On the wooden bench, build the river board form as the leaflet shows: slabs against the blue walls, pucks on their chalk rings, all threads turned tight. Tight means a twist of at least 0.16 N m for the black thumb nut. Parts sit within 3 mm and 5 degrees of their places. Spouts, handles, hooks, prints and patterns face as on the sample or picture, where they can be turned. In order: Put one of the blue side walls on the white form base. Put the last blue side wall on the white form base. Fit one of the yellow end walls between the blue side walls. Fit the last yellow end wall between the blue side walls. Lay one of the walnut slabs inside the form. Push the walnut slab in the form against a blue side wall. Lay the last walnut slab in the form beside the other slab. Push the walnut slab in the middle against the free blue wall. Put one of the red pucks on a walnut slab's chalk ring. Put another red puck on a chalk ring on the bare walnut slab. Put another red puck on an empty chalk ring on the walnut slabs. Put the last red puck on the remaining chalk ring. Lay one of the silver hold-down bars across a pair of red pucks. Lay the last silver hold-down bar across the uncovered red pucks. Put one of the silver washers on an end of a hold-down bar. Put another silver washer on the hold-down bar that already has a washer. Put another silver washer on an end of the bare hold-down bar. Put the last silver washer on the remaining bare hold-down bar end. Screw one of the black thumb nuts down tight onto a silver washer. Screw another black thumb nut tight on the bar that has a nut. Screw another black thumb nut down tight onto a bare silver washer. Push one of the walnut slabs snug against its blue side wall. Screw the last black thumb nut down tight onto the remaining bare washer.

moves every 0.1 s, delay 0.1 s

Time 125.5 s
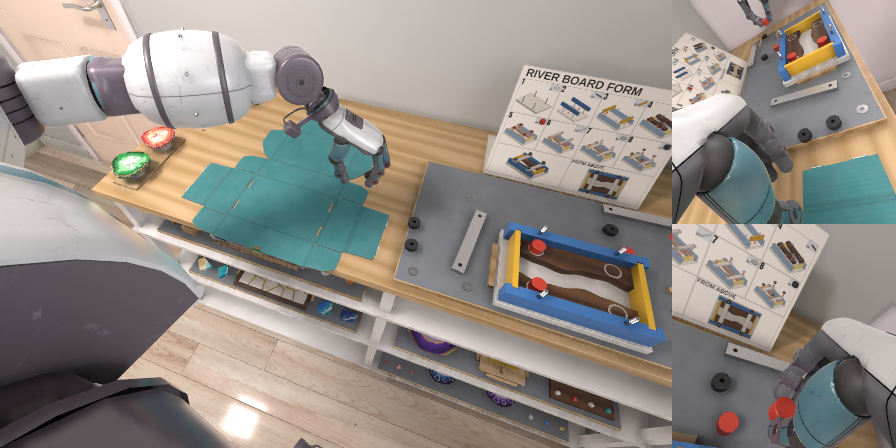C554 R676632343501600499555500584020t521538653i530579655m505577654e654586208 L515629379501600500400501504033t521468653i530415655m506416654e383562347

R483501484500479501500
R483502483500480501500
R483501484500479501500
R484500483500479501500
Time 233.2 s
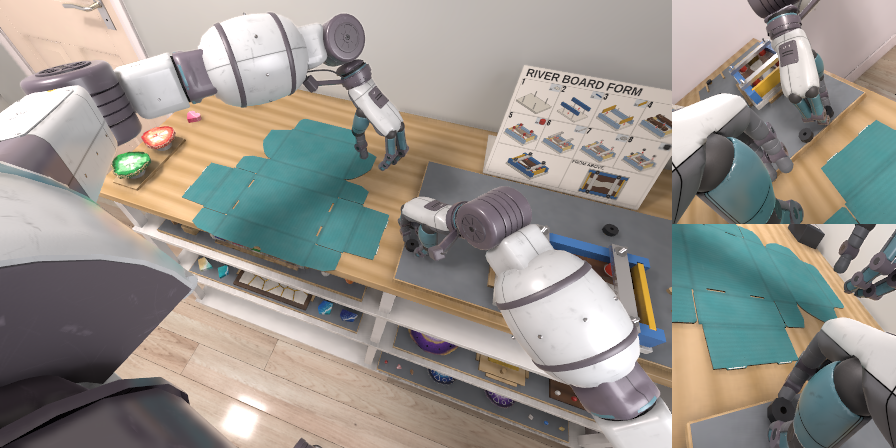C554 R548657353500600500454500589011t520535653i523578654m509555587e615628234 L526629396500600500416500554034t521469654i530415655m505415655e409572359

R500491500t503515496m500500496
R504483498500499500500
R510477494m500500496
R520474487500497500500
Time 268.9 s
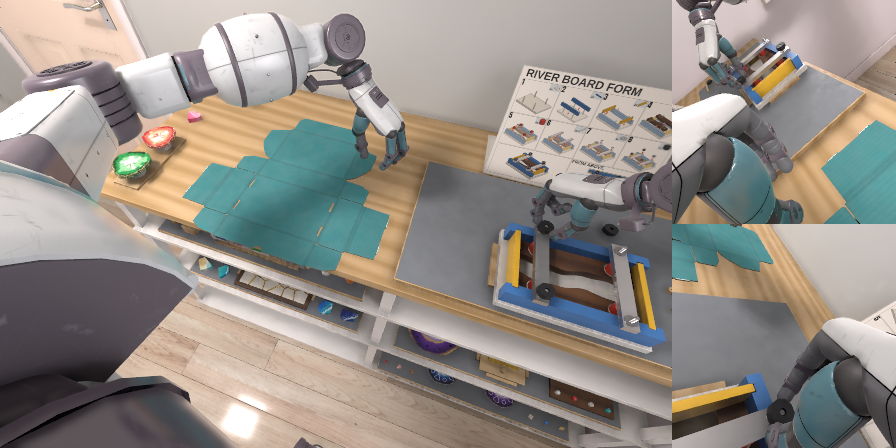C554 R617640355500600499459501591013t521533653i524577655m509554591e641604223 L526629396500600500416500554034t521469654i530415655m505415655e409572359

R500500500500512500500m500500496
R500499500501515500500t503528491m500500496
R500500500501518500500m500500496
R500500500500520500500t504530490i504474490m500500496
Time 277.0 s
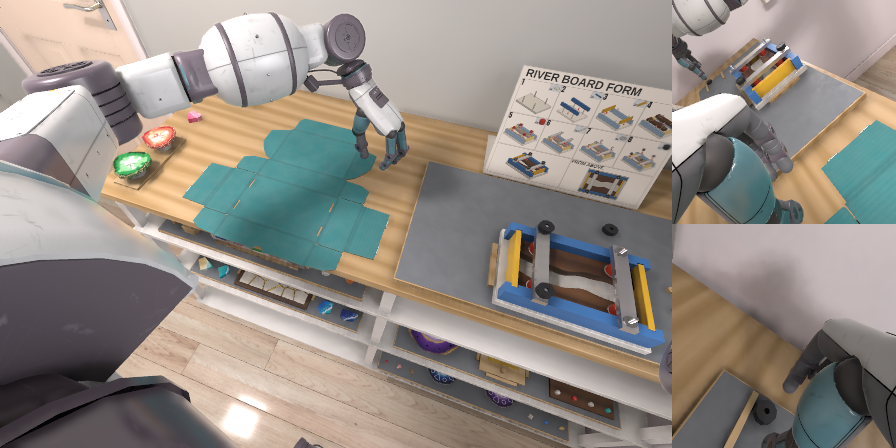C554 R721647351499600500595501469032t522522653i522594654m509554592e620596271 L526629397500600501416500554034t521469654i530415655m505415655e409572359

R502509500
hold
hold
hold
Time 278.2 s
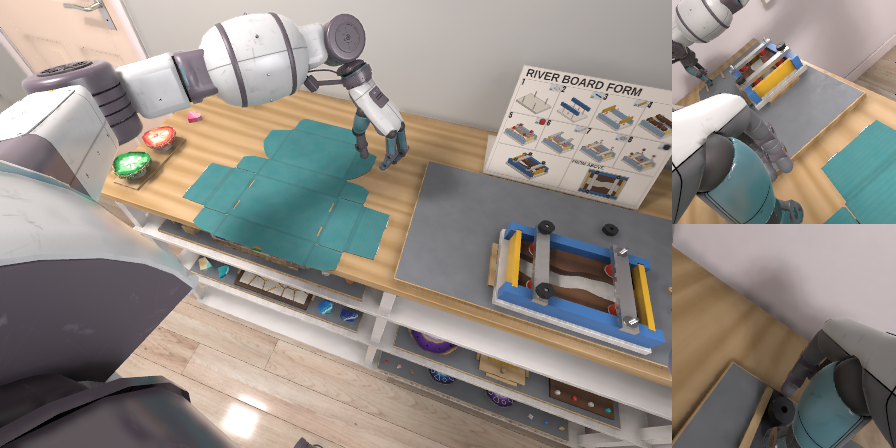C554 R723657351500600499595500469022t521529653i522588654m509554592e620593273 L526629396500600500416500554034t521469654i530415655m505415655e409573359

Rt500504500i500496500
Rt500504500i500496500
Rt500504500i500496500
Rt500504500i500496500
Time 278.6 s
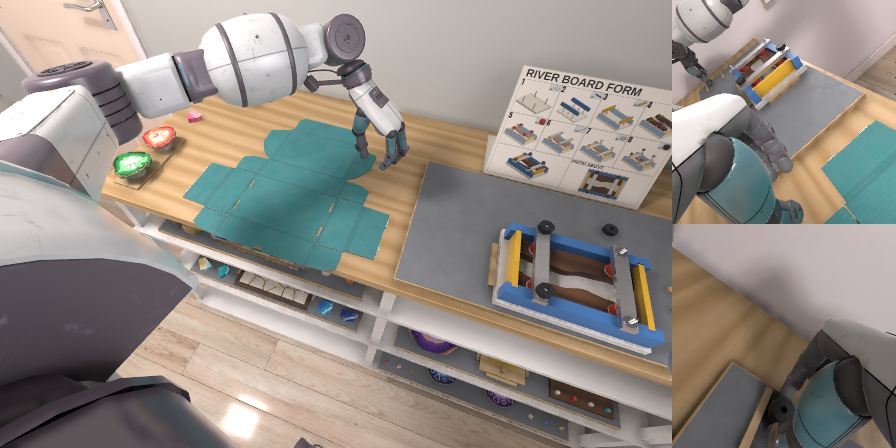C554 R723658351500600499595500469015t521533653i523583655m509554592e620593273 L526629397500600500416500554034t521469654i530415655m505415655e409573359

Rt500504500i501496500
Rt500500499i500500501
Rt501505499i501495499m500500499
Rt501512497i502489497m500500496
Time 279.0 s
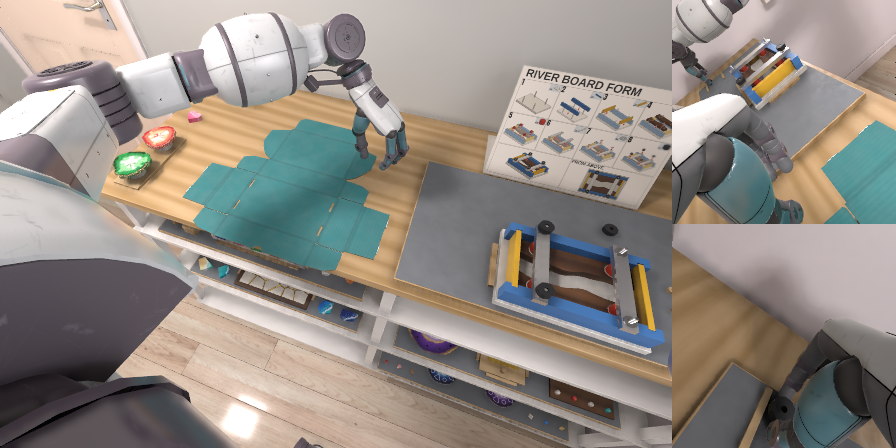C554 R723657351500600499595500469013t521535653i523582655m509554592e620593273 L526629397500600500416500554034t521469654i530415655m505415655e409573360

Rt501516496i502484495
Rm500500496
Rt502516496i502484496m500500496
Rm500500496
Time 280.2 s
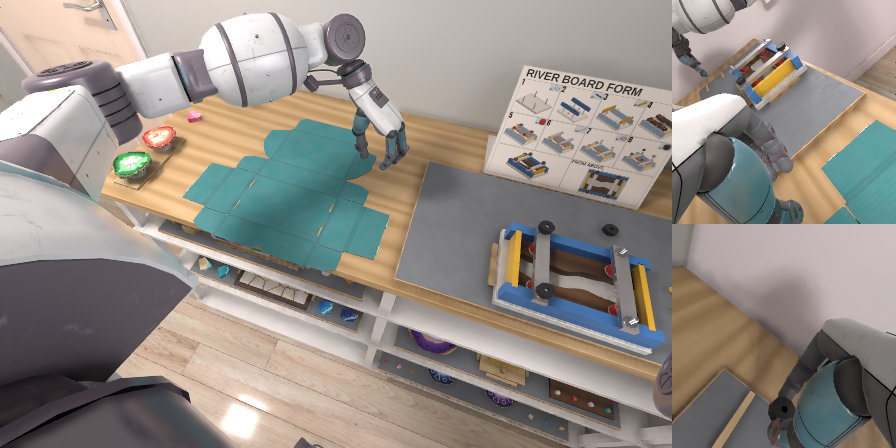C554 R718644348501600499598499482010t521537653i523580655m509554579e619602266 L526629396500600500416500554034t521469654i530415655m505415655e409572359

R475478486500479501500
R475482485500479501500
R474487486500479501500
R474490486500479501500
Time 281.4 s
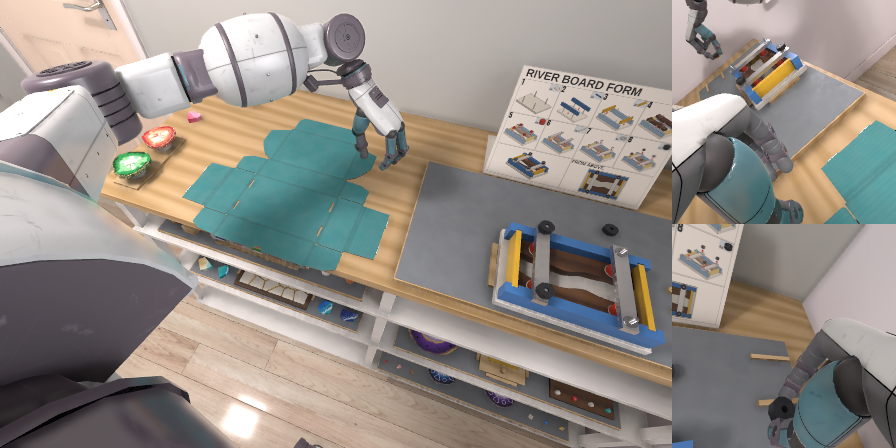C554 R687633331502600499578499563011t521537653i523580655m509556579e615630228 L526629396500600500416500554034t521469654i530415655m505415655e409573359

R475501486500479501500
R475501486500479501500
R475501486500479501500
R476500486500479501500
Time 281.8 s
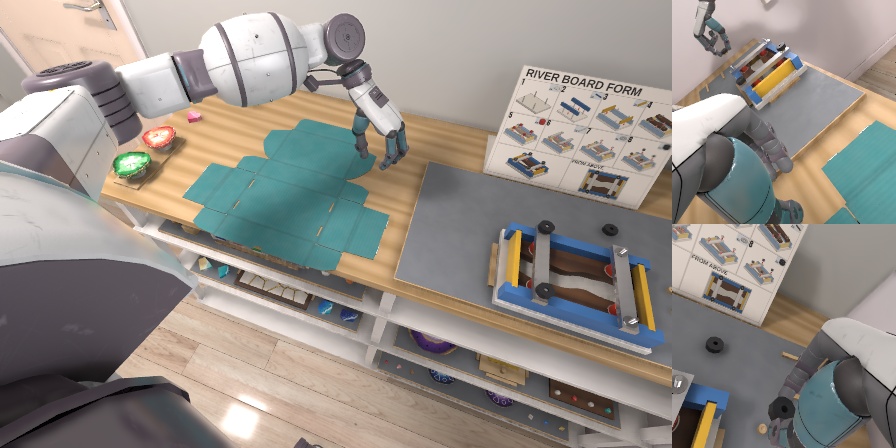C554 R677633325502600500557499582011t521537653i523580655m509556579e616632217 L526629396500600500416500554034t521469654i530415655m505415655e409572359

R475500486500479502500
R475501486500479502500
R475500486500479501500t503516495
R475501486500479501500
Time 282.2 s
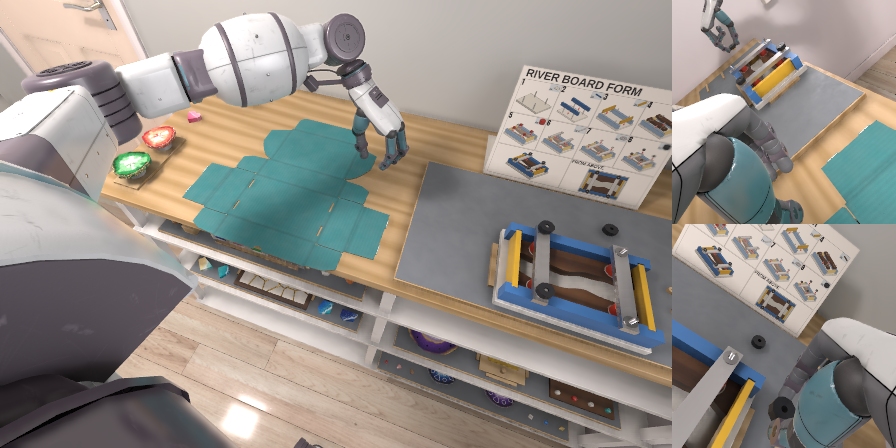C554 R667633319502600500530500595011t521537653i523580655m509556579e617633207 L526629396500600500416500554034t521469654i530415655m505415655e409573359

R476500486500479501500
R475501486500479502500
R475501486499479502500e502499487
R475501486499479502500
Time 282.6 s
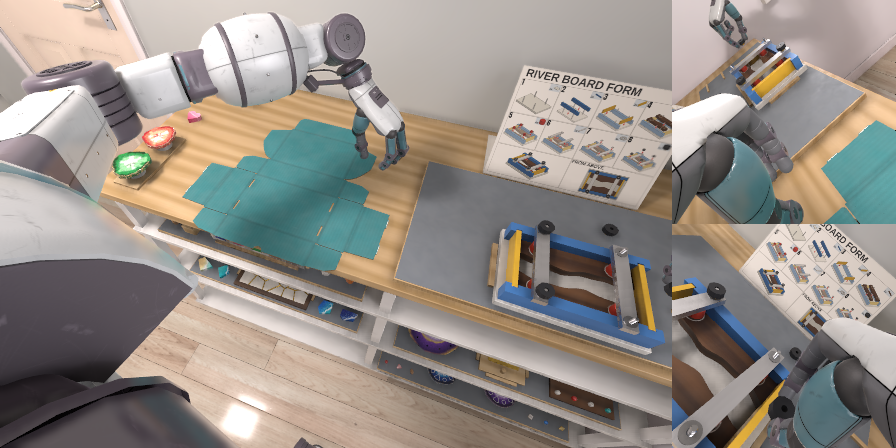C554 R656633313502600500502500600011t522537653i523580655m509556579e618632199 L526629396500600500416500554034t521469654i530415655m505415655e409573359

R475500486500479501500
R476500486500480501500
R477500487500481501500
R478501488499482501500
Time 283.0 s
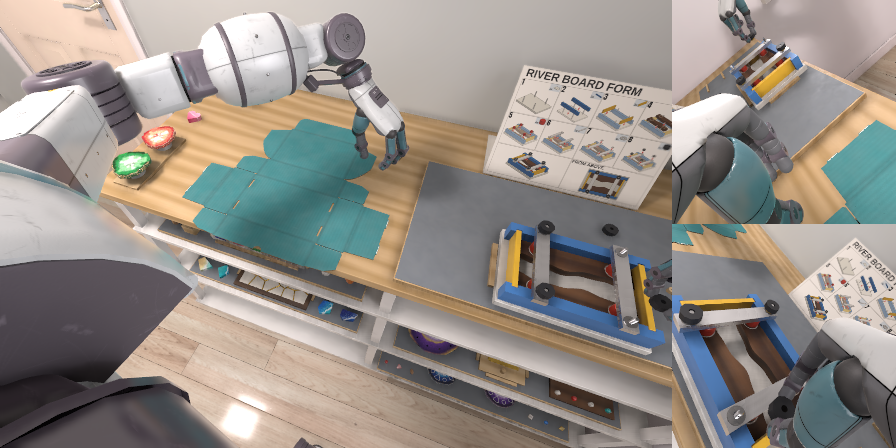C554 R646632307502600500474500596011t522537653i523580655m509556579e619631193 L526629396500600500416500554034t521469654i530415655m505415655e409572359

R482501490499485501500
R487501493500488501500
R492502496500493502500
R496505498499497501500
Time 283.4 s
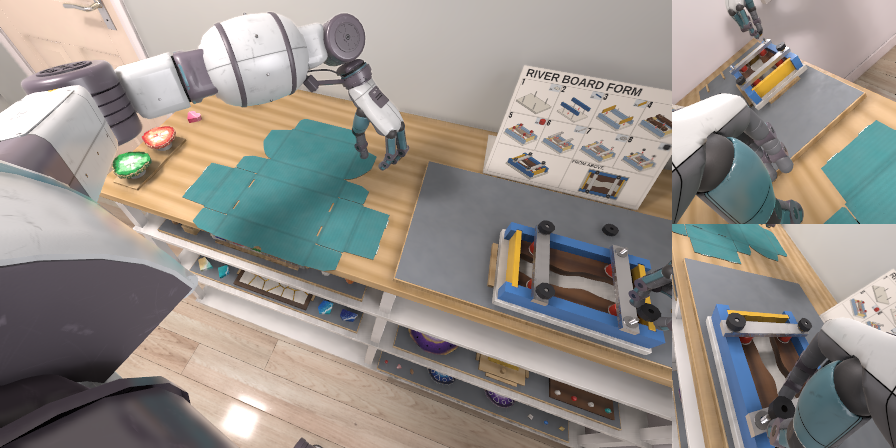C554 R639633304502600500455500589011t522537653i523580655m509556579e620630190 L526629396500600500416500554034t521469654i530415655m505415655e409572359

R499505500499499501500
hold
R500501500
Rt503515496
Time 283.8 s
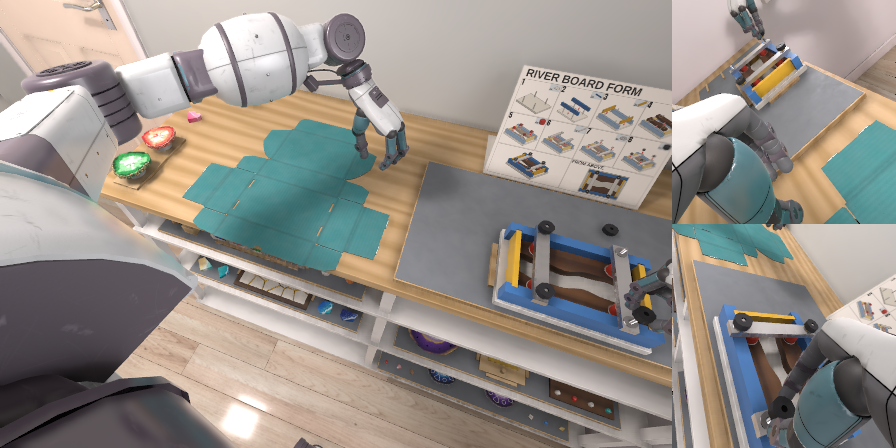C554 R639634303501600499454501589011t522537653i523580655m509556579e620630190 L526629396500600500416500554034t521469654i530415655m505415655e409572359

hold
hold
R502501500501500500500
R502503500e496503501
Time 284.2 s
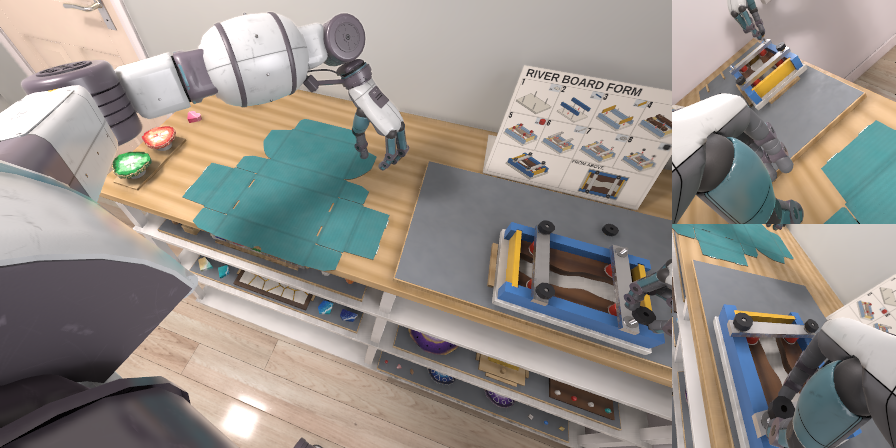C554 R639634303500600500454501589011t523537653i523580655m509556579e620630190 L526629396500600500416500554034t521469654i530415655m505415655e409572359

R502505500
R500506500
R500506500
R500507499
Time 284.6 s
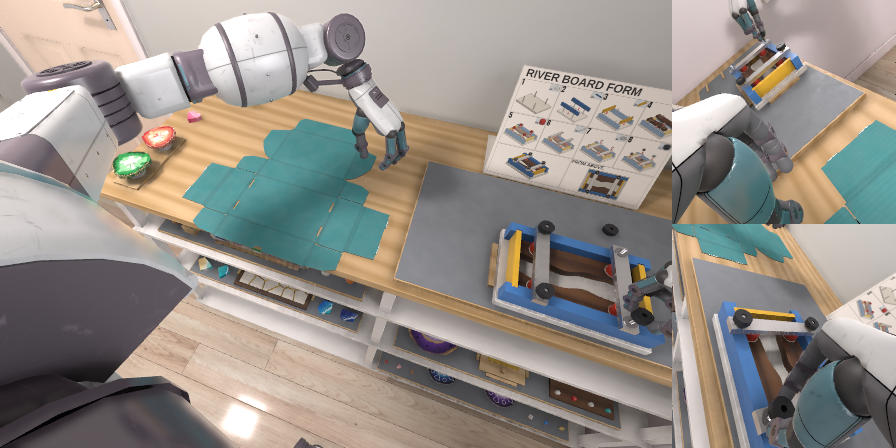C554 R639636303500600500454500589011t523537653i523580655m509556579e618631190 L526629396500600500416500554034t521469654i530415655m505415655e409572359

R500506499
R500506500
R500505500
hold
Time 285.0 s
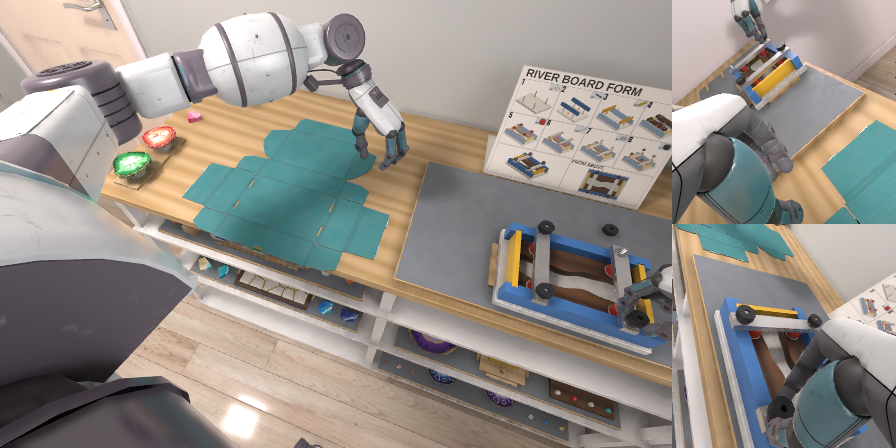C554 R639639303500600500454500589011t523537653i523580655m509556579e618632189 L526629396500600500416500554034t521469654i530415655m505415655e409572359

hold
Rt501510498i502489497
R500500500500501500500t500502500i500497500
Rt500499500i500501500
R500500500500500500500
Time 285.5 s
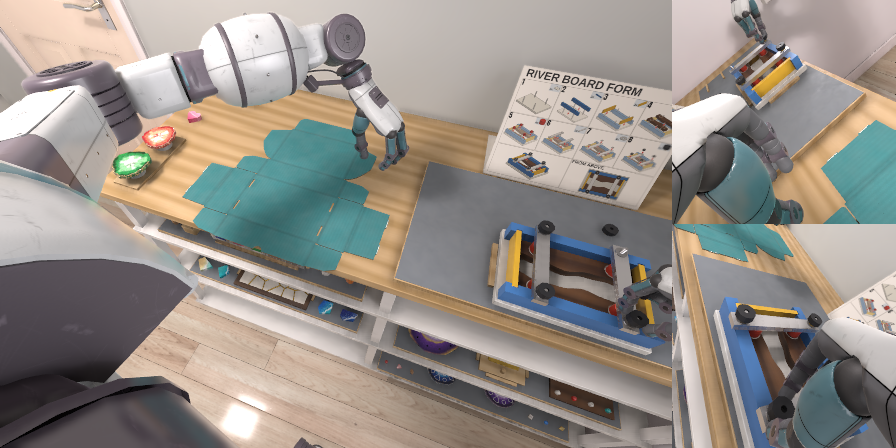C554 R639639303500600501454500589012t522536653i523581655m509556579e617632189 L526629396500600500416500554034t521469654i530415655m505415655e409573359

R500497501i500501500
R497493502499499499500t501499500i500501500
R489492503t500497500i499504500
R481494504t500494500i499505500m500499505
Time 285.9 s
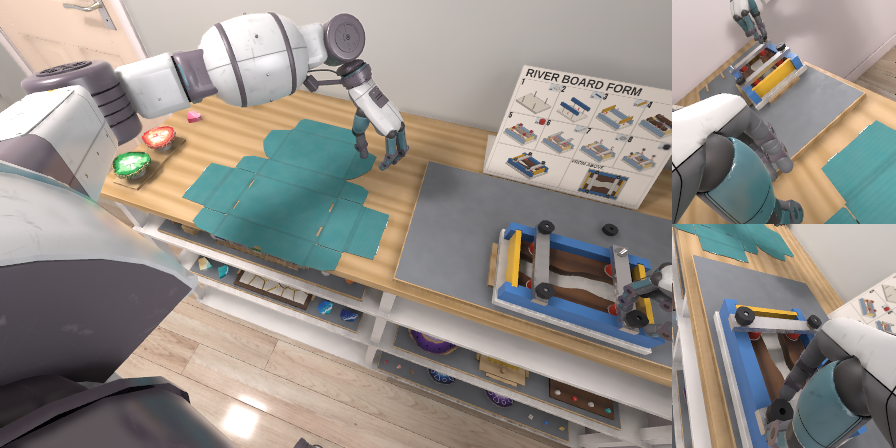C554 R638637304501600500454500589016t522534653i523583655m509556579e618632189 L526629396500600500416500554034t521469654i530415655m505415655e409572359

R479499509t500494500m500498509
R483500514t500496499m500498509
R490500518m499500507
R496501519t499502499m499500503e497503519
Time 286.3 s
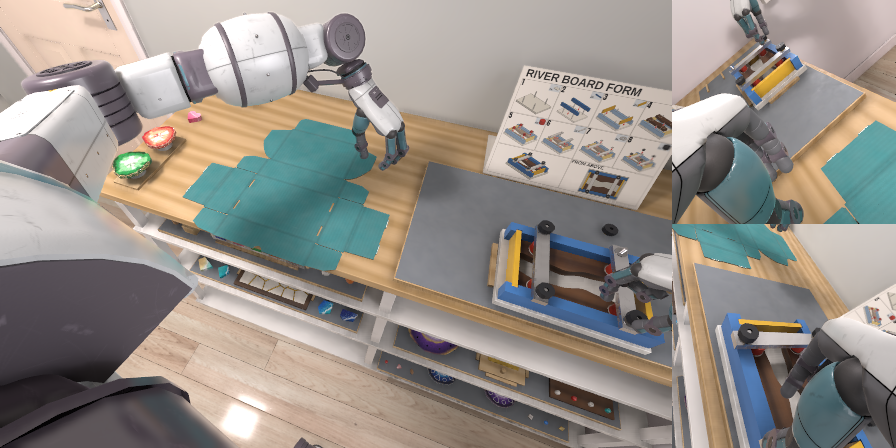C554 R631636308501600500454501589026t522524653i522587655m509554588e617633192 L526629396500600500416500554034t521469654i530415655m505415655e409572360

R504501519t498504500m500500503
R511501516t495506500m500500503
R518501511t492504500
R521501504t494501500
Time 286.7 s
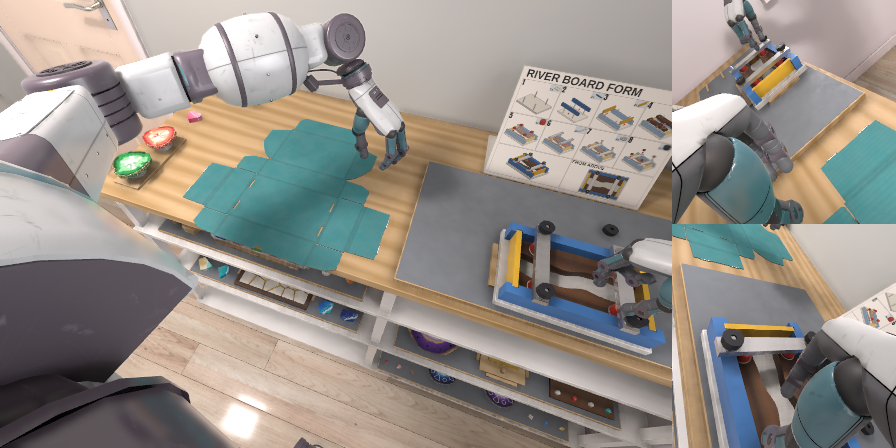C554 R633636314501600499454501589021t523530653i522588655m509554592e618633199 L526629396500600501416500554034t521469654i530415655m505415655e410572359

R519501496
R516500489501500500500t497497500
R510501484t500498500
R504500482t502498500
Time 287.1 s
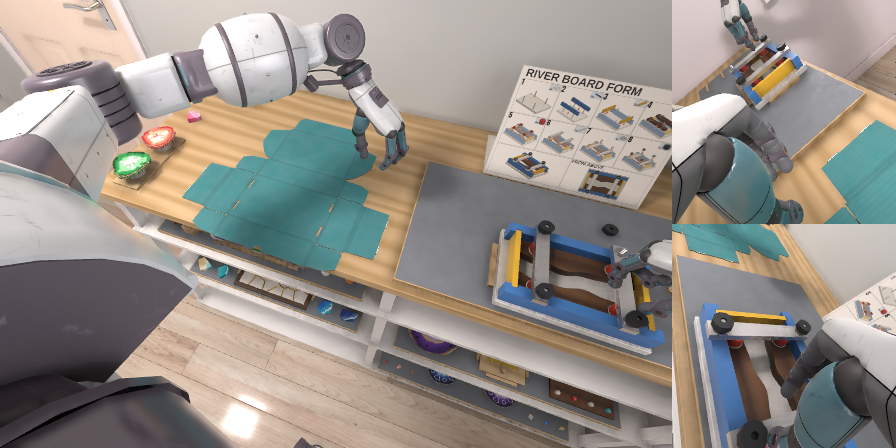C554 R640637312501600500454500589020t518531653i522588655m509554592e619631199 L526629396500600500416500554034t521469654i530415655m505415655e409572359

R496500482t503498501
R490500485t503498501
R485500490t504498501
R482501496
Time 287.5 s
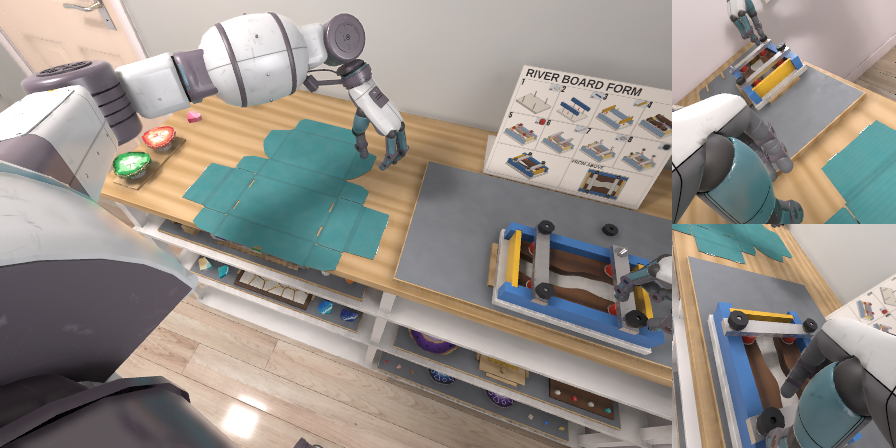C554 R638636306501600500454500589023t519528653i522588655m509554592e619631192 L526629396500600500416500554034t521469654i530415655m505415655e409573359

R482501504t504500500e492507504
R484501510t503502500
R489501516
R496500519t501504499
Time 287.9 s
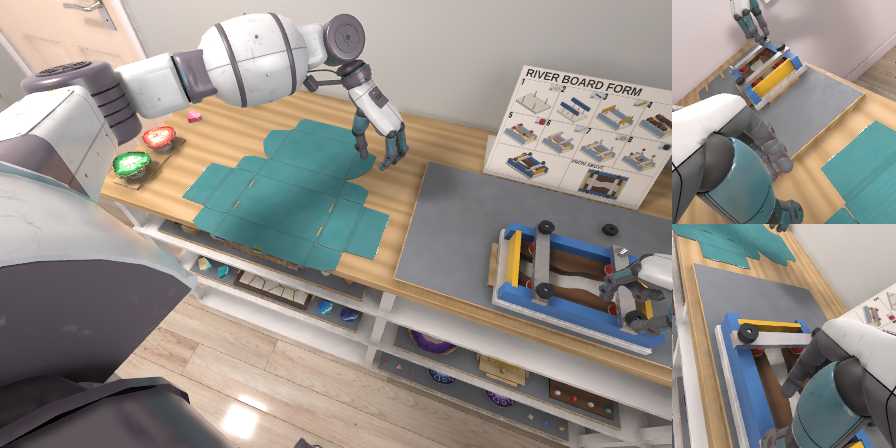C554 R631636307501600500454500589025t523526654i522588655m509554592e616633192 L526629396500600500416500554034t521469654i530415655m505415655e409572359

R504500519
R511501516t497504499
R517501510t495502500
R519501503t495500500
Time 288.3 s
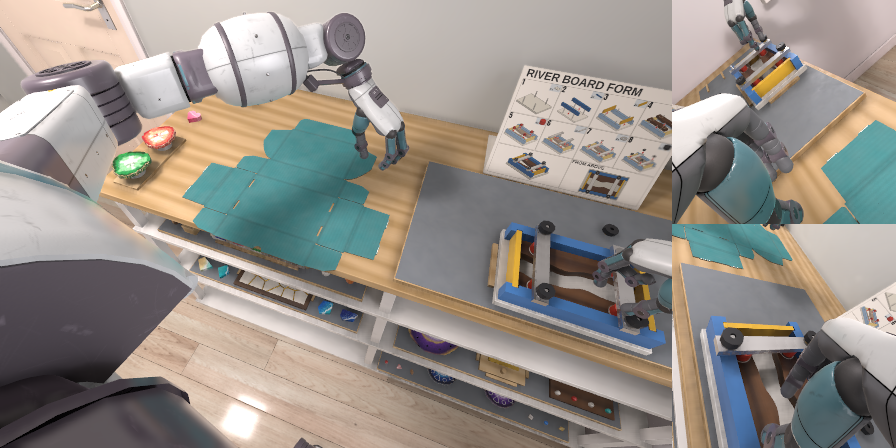C554 R633637314501600500454501589020t525531653i522588655m509554592e617633198 L526629396500600500416500554034t521469654i530415655m505415655e409572359

R518501496t496498500
R516501489t496495501
R511501484t497494501
R505500481t499494501
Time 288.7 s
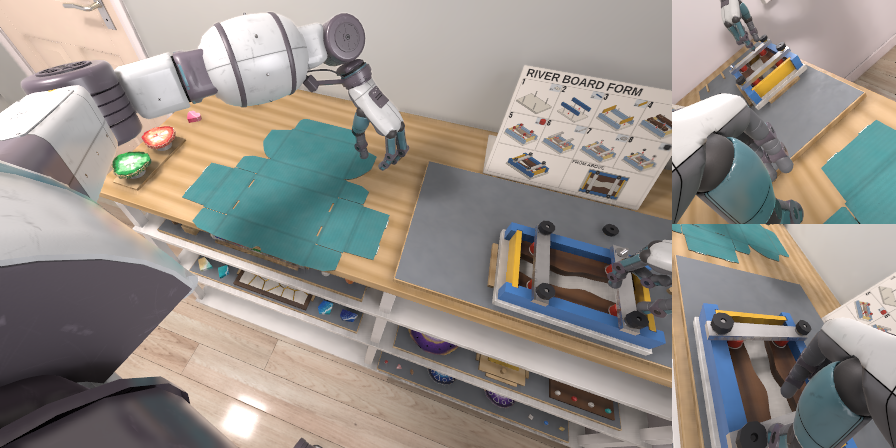C554 R640637312501600500454500589018t520532652i522588655m509554592e620631198 L526629396500600500416500554034t521469654i530415655m505415655e409572359

R496500482e494503485
R490501484t502495501
R484500490
R482501496t503499501
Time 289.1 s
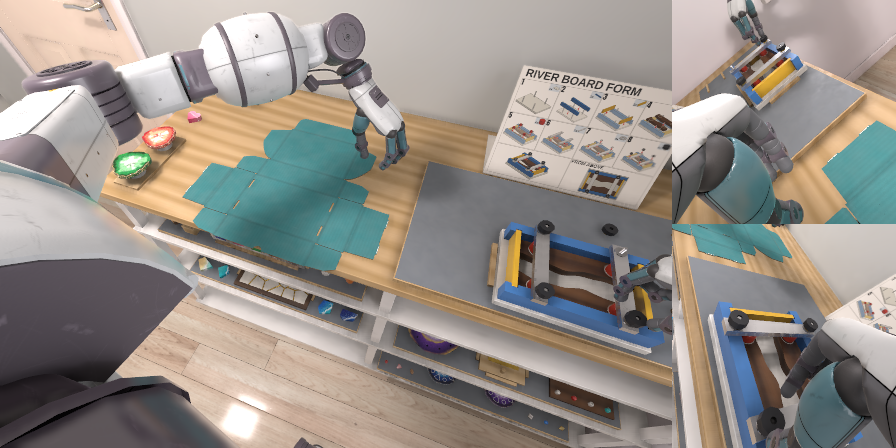C554 R638637306501600500454500589024t518526653i522588655m509554592e618632192 L526629397500600500416500554034t521469654i530415655m505415655e409572360

R482501504
R484501511t503503500
R490501516t503504499
R496501519t502506499
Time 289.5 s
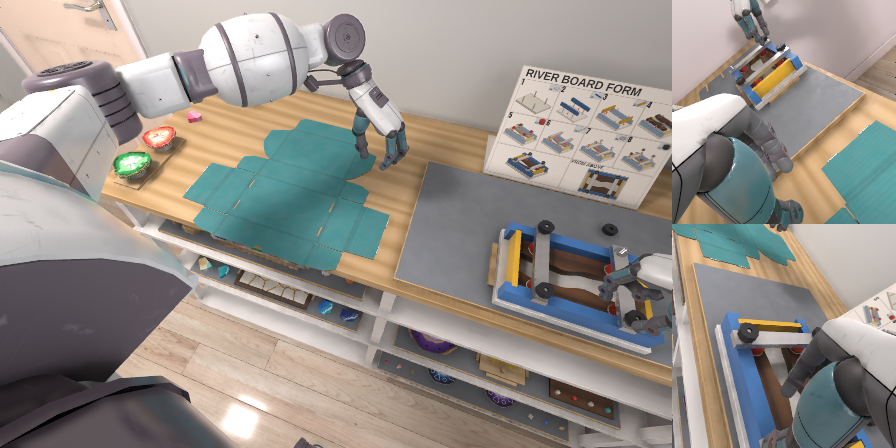C554 R631637308501600500454501589027t522523654i522588655m509554592e616633192 L526629397500600500416500554034t521469654i530415655m505415655e409573360

R504501519t500506499
R511500517t496506499
R518500511t494504499
R520500504t494501499e505497507
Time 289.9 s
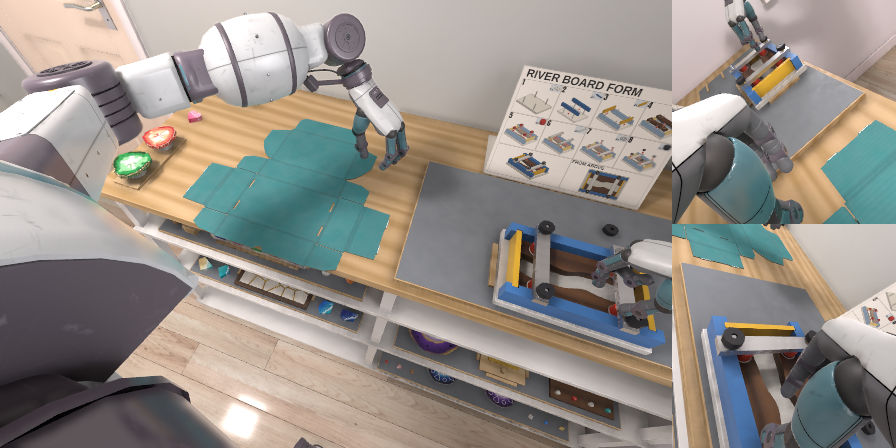C554 R633637314501600500454501589020t524531653i522588655m509554592e618633198 L526629396500600500416500554034t521469654i530415655m505415655e410572359

R519501496t497499500
R515501490t498496501
R510500484t499494501
R504500481t500495501
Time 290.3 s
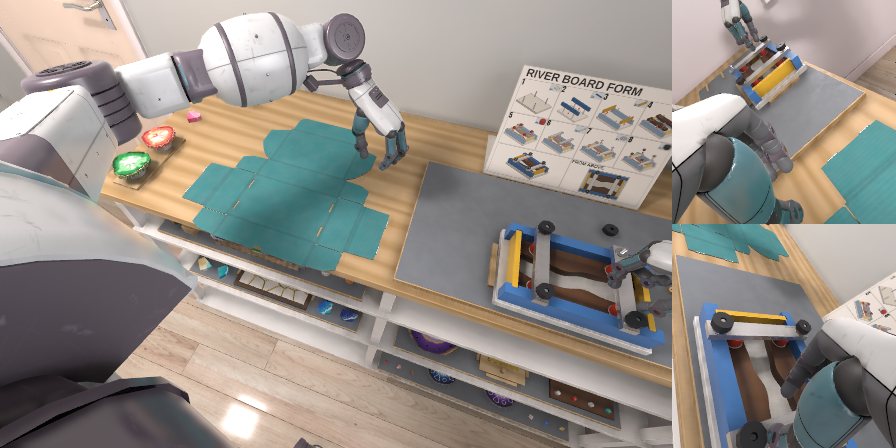C554 R640637312501600500454500589018t520533652i522588655m509554592e619631199 L526629396500600500416500554034t521469654i530415655m505415655e409572359

R497501481t501495501
R490501485t502495501
R484501490t503496501
R482501496t504498501
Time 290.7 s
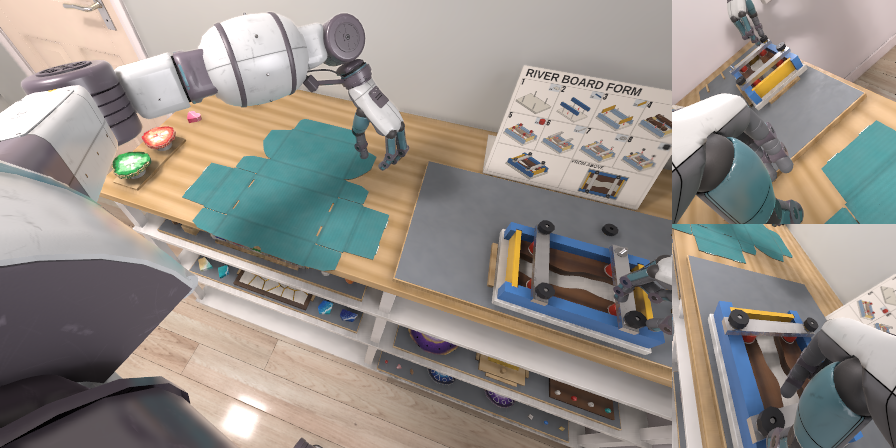C554 R638637306501600500454500589023t519527653i522588655m509554592e619631192 L526629396500600500416500554034t521469654i530415655m505415655e409572359

R482501504
R484500511t503502500
R489501516e496504516
R496501519t501505499e497502519
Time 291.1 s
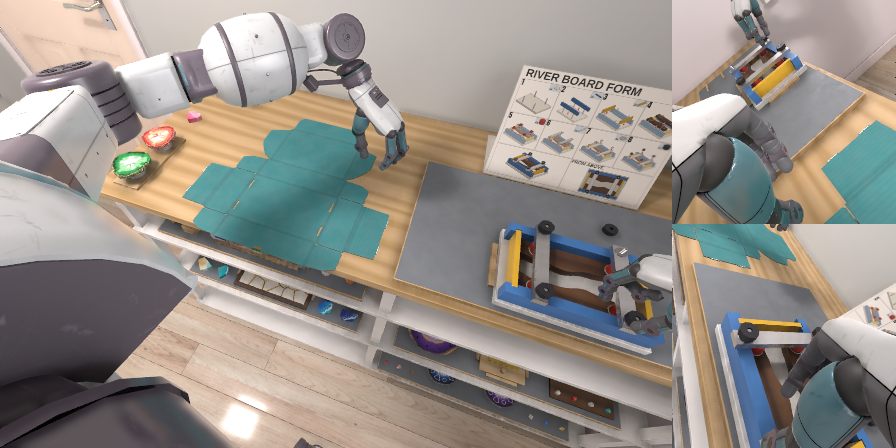C554 R631637308501600500454501589027t523524654i522588655m509554592e617633192 L526629396500600500416500554034t521469654i530415655m505415655e409572359

R504501519t500506499
R511500517t497507499
R517502511t492507499
R522502506
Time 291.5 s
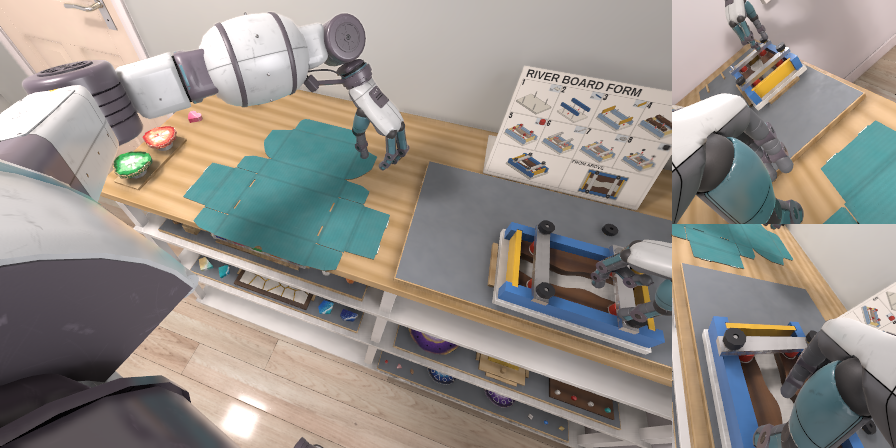C554 R633637314501600499454501589025t534526654i522588655m509554592e617633199 L526629397500600500416500554034t521469654i530415655m505415655e410572360

R527502500t484506499
R529503495t480503499
R525503487t477500499
R515503479t476494500
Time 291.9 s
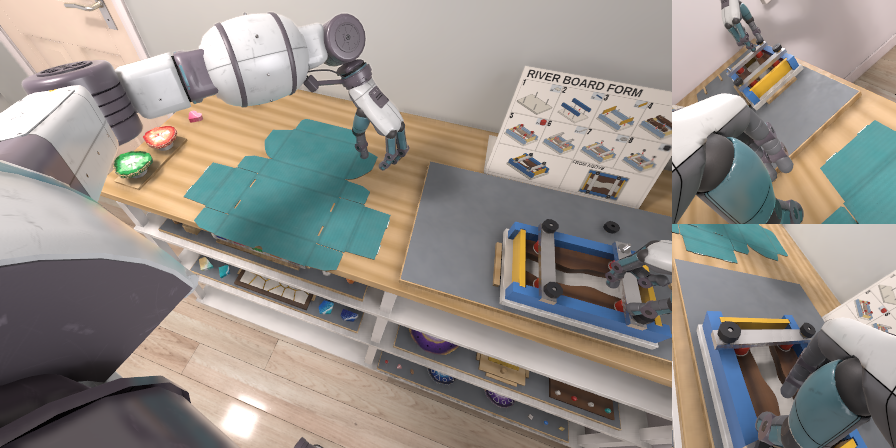C554 R640637313500600500455500589011t534539651i522588655m509554592e620631199 L526629397501600501416500554034t521469654i530415655m505415655e410573359

R503502474t476487501e497502478
R495501475t476480502
R496505484t481474503
R501510494t489472504
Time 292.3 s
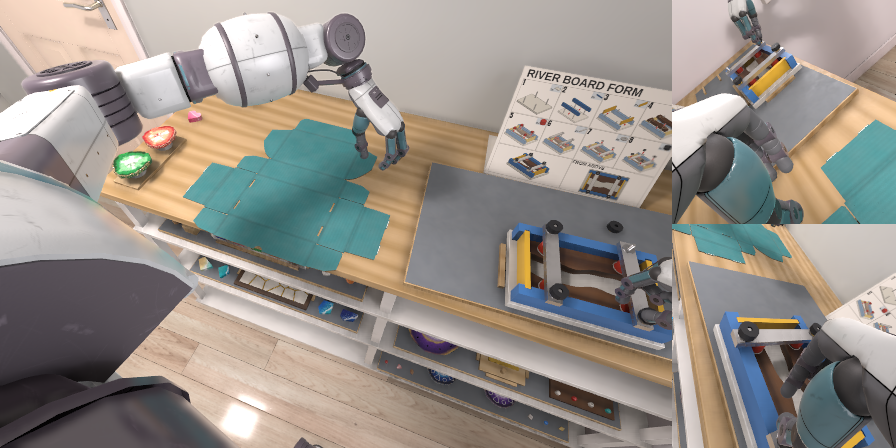C554 R639637305501600501454500589010t512541649i522588655m509554592e619632191 L526629396501600500416500554034t521469654i530415655m505415655e410573359

R503511500t494478503
Rt511499502
Rt515508501
Rt514509501
